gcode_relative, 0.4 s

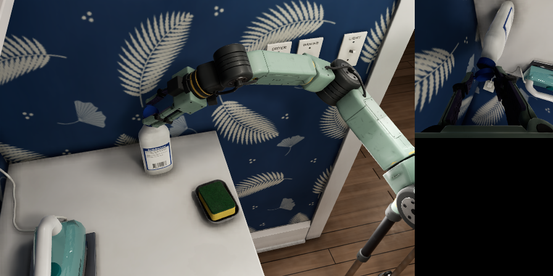R 815 -320 232, 68 -32 -66, 10 93 -35, 43. Camera 835 350 848, -15 -66 -73, -98 22 0

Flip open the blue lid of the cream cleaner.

G91 G1 X-0.7 Y3.2 Z1.2 A-7.1 B-1.0 C0.0 S70.2
